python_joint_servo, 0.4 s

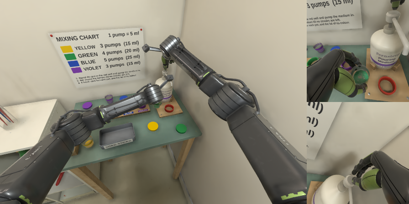R joints 85 2 -61 42 29 -66 47, 757 -68 242, 25 -2 -97, 96 -15 25, 3, tips 15 38 125, 23 56 126, 6 55 125, -10 41 66, -22 39 60. L joints 67 11 -73 82 22 -85 114, 617 -15 111, 30 -36 -88, -77 -63 0, 43, tips 16 -16 124, 24 -75 125, 6 -74 125, -10 -43 56, -22 -42 50. Torso joints 454. Base. Head 0 43. Camera 109 0 578, 73 0 -68, 0 -100 0
right.servo_j([1.477, 0.039, -1.066, 0.738, 0.502, -1.159, 0.825])
right.gripper.move(0.003)
right.move_thumb(0.015, 0.038, 0.125)
right.move_index(0.023, 0.056, 0.126)
right.move_middle(0.006, 0.055, 0.125)
right.move_ring(-0.010, 0.041, 0.066)
right.move_little(-0.022, 0.039, 0.060)
left.servo_j([1.169, 0.187, -1.274, 1.436, 0.390, -1.477, 1.988])
left.gripper.move(0.043)
left.move_thumb(0.016, -0.016, 0.124)
left.move_index(0.024, -0.075, 0.125)
left.move_middle(0.006, -0.074, 0.125)
left.move_ring(-0.010, -0.043, 0.056)
left.move_little(-0.022, -0.042, 0.050)
torso.move(0.454)
base.move(0.000, 0.000, 0.000)
head.move(0.001, 0.750)

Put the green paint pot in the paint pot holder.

right.servo_j([1.478, 0.038, -1.066, 0.735, 0.502, -1.159, 0.824])
right.gripper.move(0.002)
right.move_thumb(0.015, 0.039, 0.124)
right.move_index(0.024, 0.056, 0.125)
right.move_middle(0.006, 0.056, 0.125)
right.move_ring(-0.010, 0.040, 0.066)
right.move_little(-0.021, 0.039, 0.059)
left.servo_j([1.128, 0.475, -1.238, 1.684, 0.445, -1.476, 1.975])
left.gripper.move(0.028)
left.move_thumb(0.016, -0.028, 0.123)
left.move_index(0.023, -0.069, 0.124)
left.move_middle(0.006, -0.068, 0.124)
left.move_little(-0.021, -0.041, 0.051)
